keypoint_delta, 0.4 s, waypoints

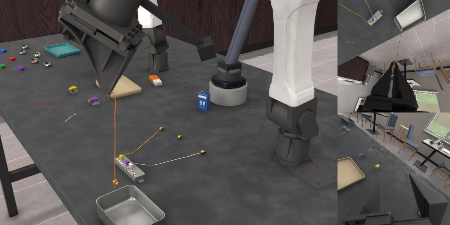R -282 298 1128, -37 33 -87, -85 -50 17, 75. L -84 198 494, -50 86 10, -17 2 -98, 7. Camera 417, 0 44 90, 100 1 0

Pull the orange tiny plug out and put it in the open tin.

L490509491502501510501501497
